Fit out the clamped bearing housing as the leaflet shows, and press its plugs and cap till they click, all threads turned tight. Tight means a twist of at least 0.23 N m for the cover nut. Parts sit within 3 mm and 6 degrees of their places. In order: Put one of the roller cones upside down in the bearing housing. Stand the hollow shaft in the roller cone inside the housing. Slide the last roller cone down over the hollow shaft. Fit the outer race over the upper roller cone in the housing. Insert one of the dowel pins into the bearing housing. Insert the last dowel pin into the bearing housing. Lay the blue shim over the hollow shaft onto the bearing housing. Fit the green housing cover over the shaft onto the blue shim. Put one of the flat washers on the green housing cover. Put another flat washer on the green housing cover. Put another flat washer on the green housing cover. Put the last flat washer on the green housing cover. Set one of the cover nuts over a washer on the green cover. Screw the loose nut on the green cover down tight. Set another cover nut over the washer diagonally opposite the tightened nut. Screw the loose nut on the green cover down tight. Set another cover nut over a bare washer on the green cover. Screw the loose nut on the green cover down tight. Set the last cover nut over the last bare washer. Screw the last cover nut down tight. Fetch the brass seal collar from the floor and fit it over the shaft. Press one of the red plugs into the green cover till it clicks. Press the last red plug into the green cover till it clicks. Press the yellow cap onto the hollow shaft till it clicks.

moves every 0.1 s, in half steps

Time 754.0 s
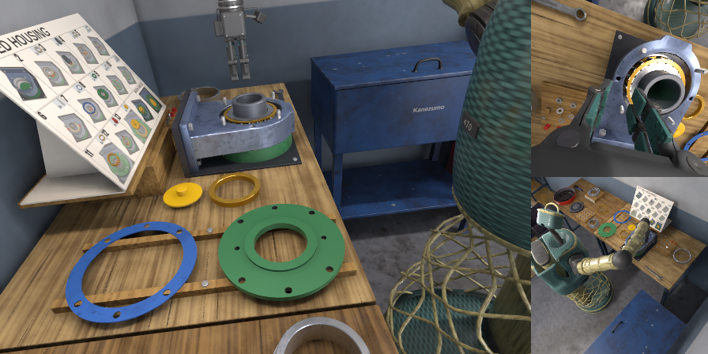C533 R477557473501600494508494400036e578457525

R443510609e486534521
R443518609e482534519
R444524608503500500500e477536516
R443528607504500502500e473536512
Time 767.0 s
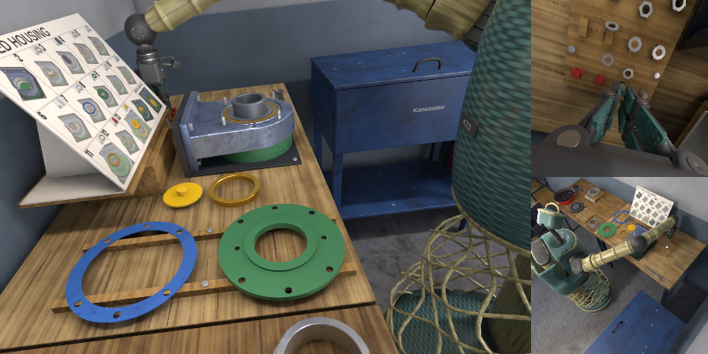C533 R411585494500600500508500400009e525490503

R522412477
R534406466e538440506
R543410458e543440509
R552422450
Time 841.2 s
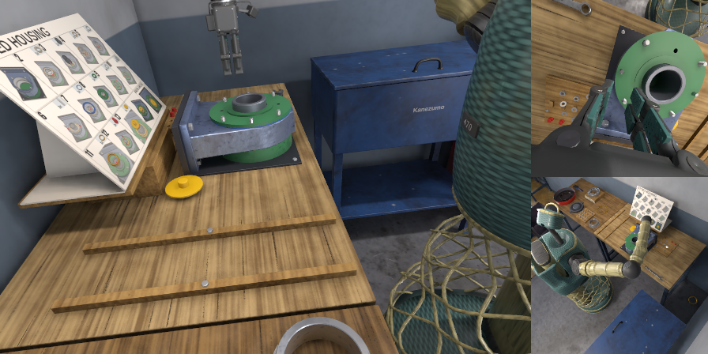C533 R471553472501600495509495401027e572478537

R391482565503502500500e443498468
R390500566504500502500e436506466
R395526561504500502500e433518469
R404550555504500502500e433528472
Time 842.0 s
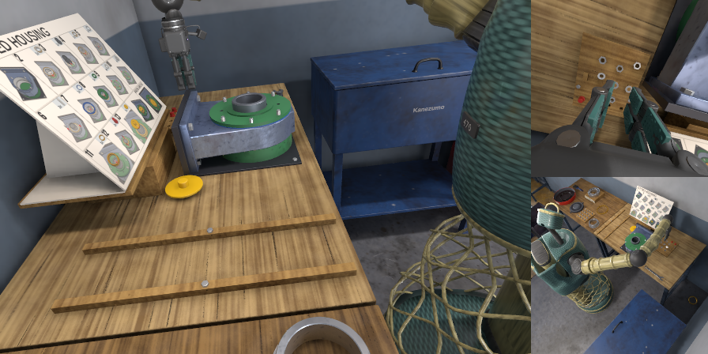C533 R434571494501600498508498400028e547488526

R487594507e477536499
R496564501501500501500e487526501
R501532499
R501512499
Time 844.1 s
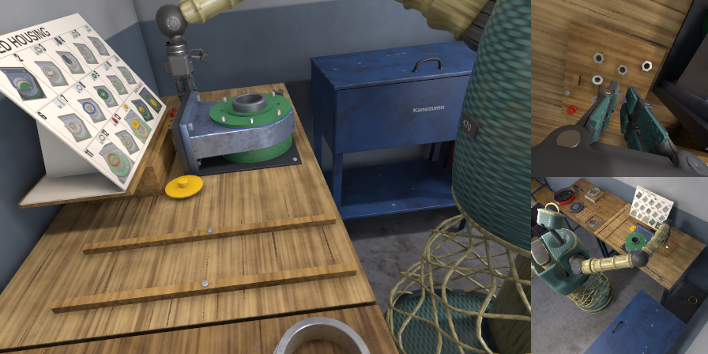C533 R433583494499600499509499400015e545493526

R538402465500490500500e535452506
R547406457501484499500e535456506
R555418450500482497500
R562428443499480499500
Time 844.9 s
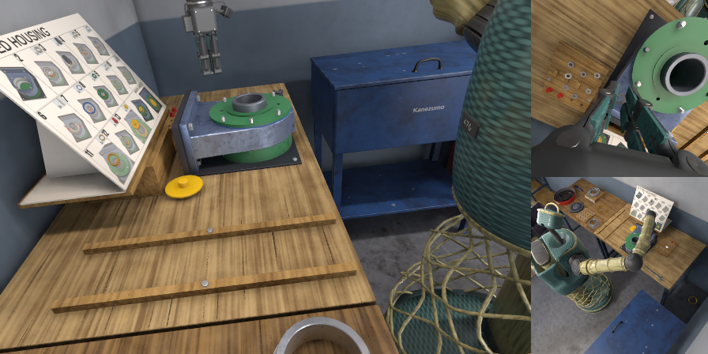C533 R461552469499600500536500407015e562477531

R581488423499478499500e527486508
R583498421499478499500e522490507
R584506423499478499500e517492504
R584514423499478499500e510494502
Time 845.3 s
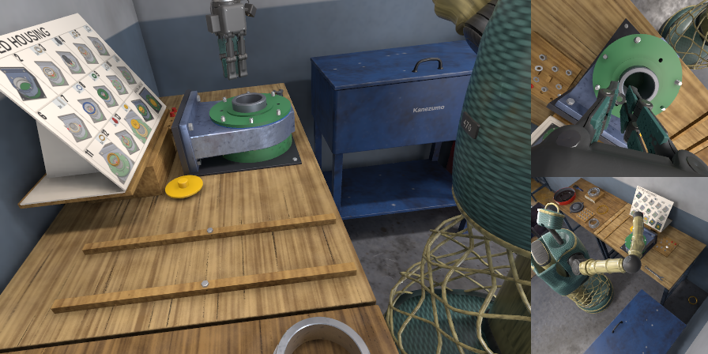C533 R479552453499600500551500414015e568474532

R583522424499478499500e504494499
R581530426499476499500e496498496
R575540428499474499500e489502494
R568546435499474499500e482502492
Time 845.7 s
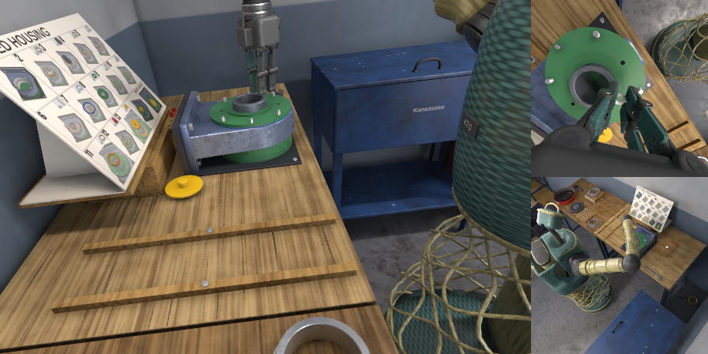C533 R494557439499600500563500423015e567473531

R555544450499482499500e481504491
R535534468499490499500e485504492
R518522484
hold
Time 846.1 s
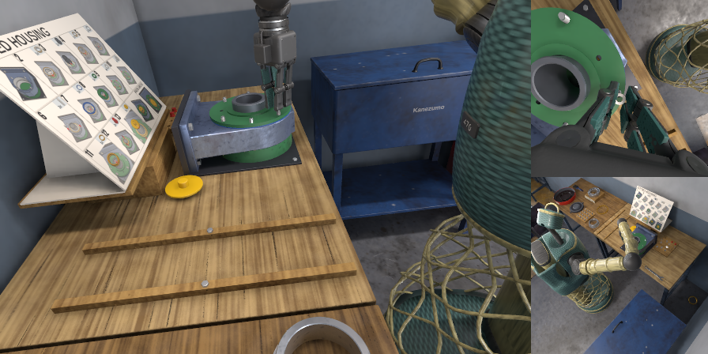C533 R503565432500600499570500429015e564473530

hold
hold
R500506500
R499512501
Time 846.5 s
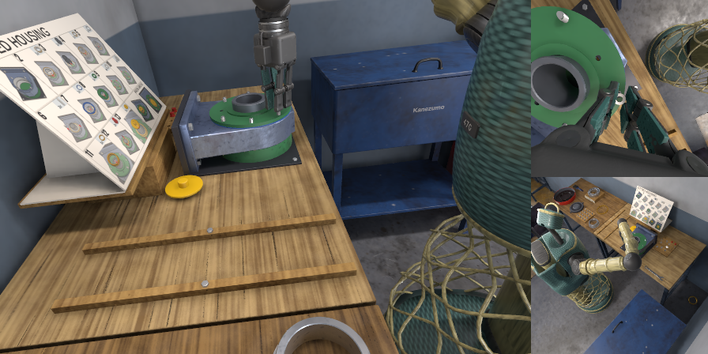C533 R503566432500600499570499429015e564474530

R499516501
R499516501
R500514500
R501510499
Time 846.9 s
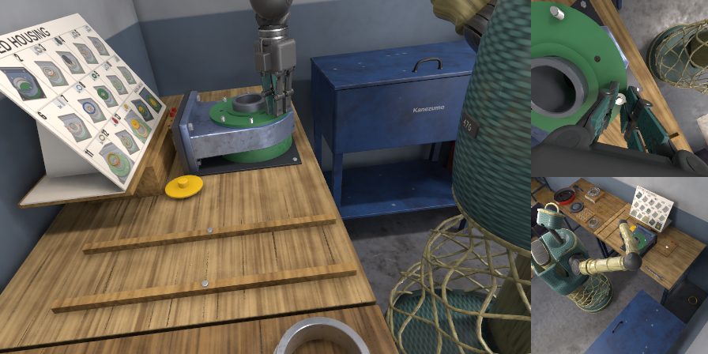C533 R502569432500600499570499429015e563475530

R501506499
R500502500500500500510
R500500500500500500509
hold
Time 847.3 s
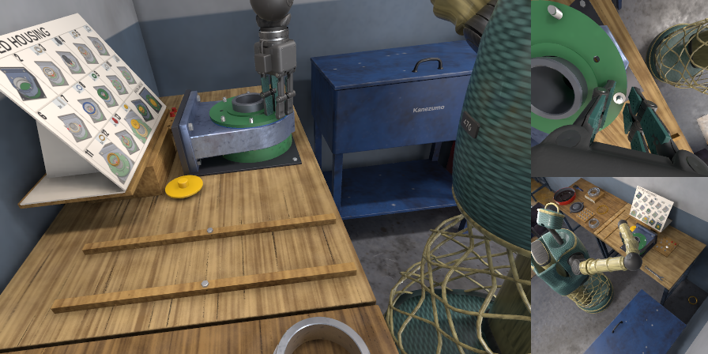C533 R502570432500600499570499429025e563475530

hold
hold
hold
R497480500
R491460505501502499506e510492502
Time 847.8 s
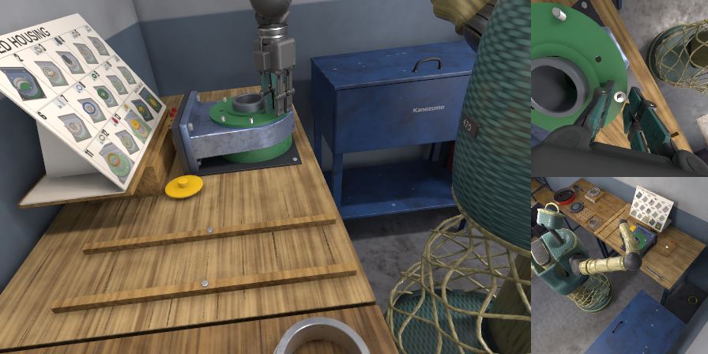C533 R502567432500600499570499429024e564474530

R472440520504508496500e510488499
R450434537506514492500
R427438556510522488500
R411446568515528484500e473478468
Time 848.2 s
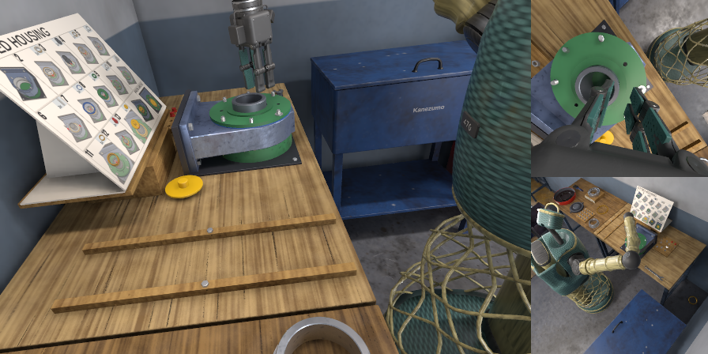C533 R492555440506600503563499422030e564471528

R402458574515528481500e459486464
R399472573512528481500e451494461
R398484578511528482500e447500459
R396494579511526482500e438510456
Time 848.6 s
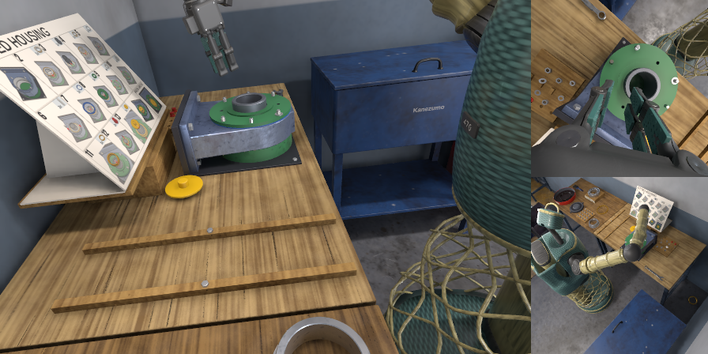C533 R468548459523597509542498409030e554469520

R398504578511526482500e431518455
R398516578511526482500e421530450
R399530576508528482500e416542447
R405544571507530480500e411556441
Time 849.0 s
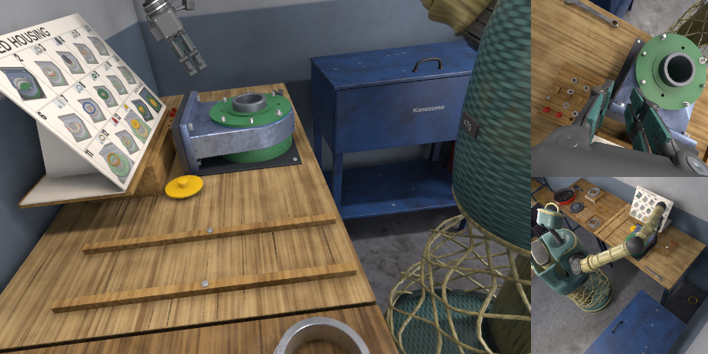C533 R446552475539592507522498403030e538476509

R415558561507528480500e412570442
R430570551506524483500e419576447
R456566532505514490500e445562466
R479554516503504497500
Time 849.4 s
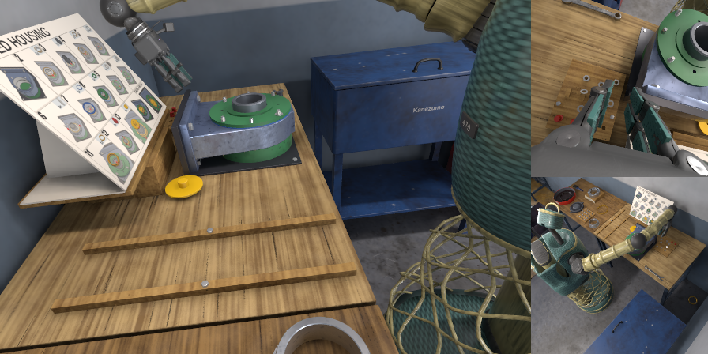C533 R433565485550586503508499400030e522491498

R495544507
R500542500
R499542499
R499542499
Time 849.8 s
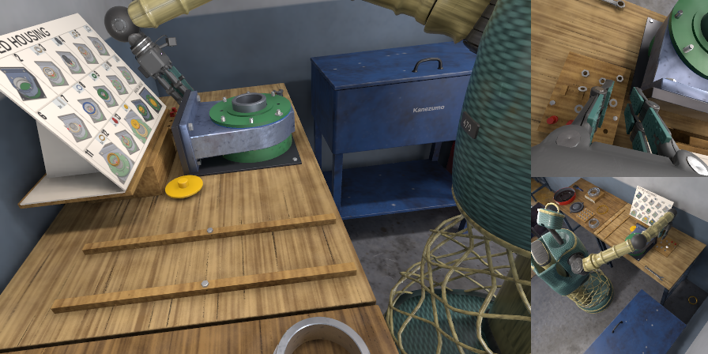C533 R432574485550587504508500400030e520495498

R501542499
R501540499e495522507
R500536500
R500532500
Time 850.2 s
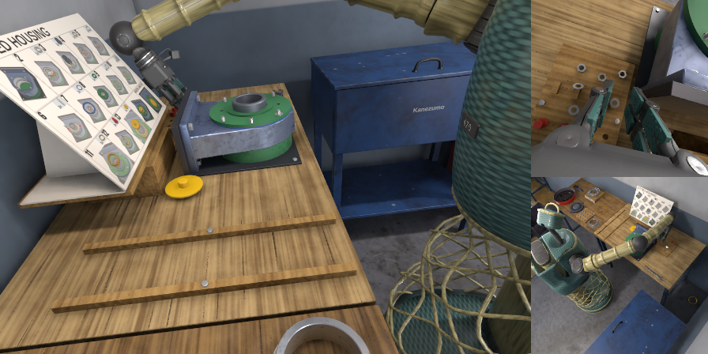C533 R432582485550587504508500400030e518499499

R501520499
hold
hold
hold
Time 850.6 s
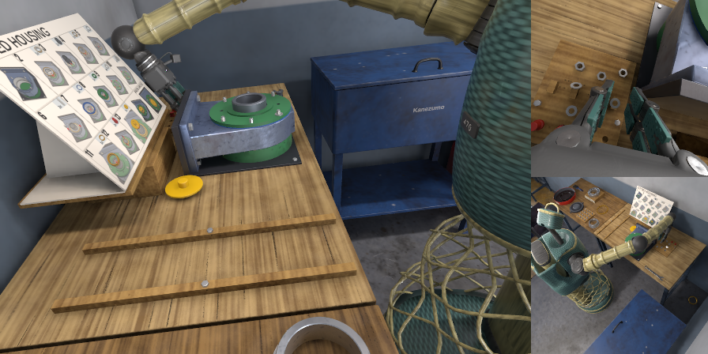C533 R432585485550587504508500400030e518500499

R506510500500500500496
R513522502
R515526502
R513522502
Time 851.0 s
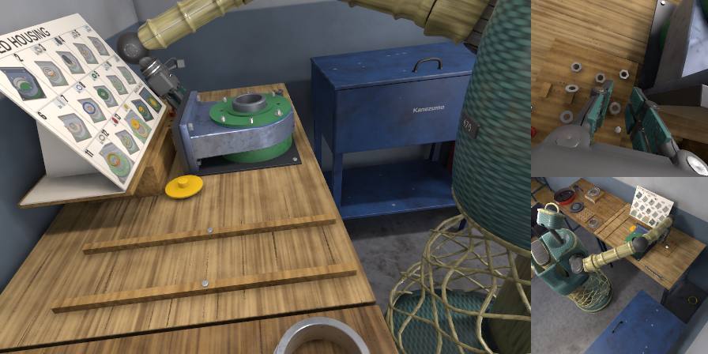C533 R435589486550587504508500400030e519501500

R507512499
hold
R501498499500500500488
R500498500
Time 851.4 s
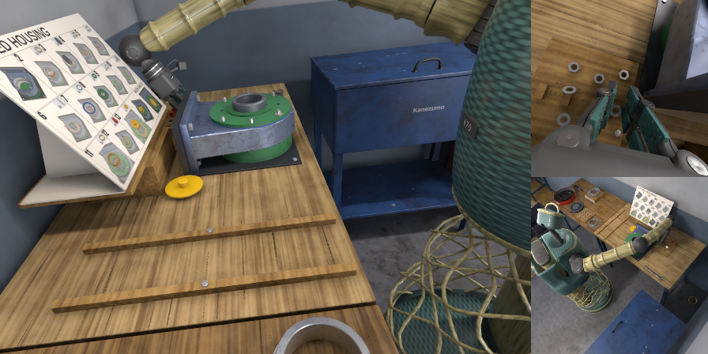C533 R435590486550587504508500400019e519501501

hold
hold
hold
R501480499
R501458499e508482503
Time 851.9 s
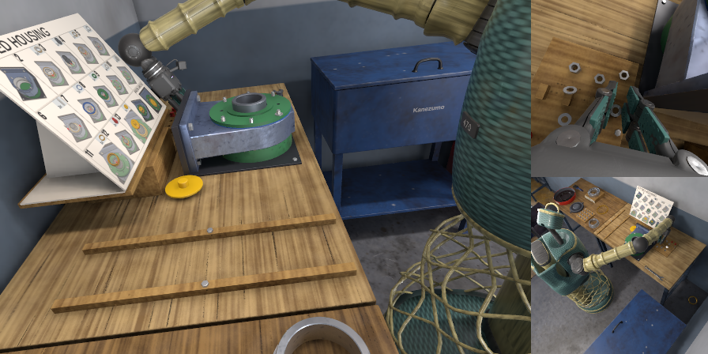C533 R435589486550587504508500400019e520500501

R501432499e511474503
R501418499e513466499
R502404496e514458495
R505396490501498499500e516454494
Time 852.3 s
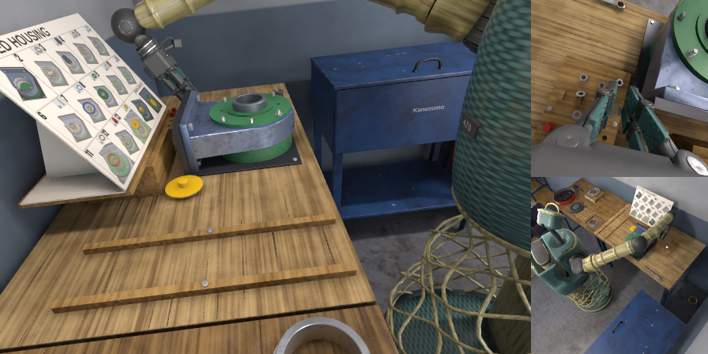C533 R436572486549587503508499400019e523493501

R511394482501492499500e518436481
R517398474500486500500e517412460
R523410463500482500500e523410457
R532422452501480499500
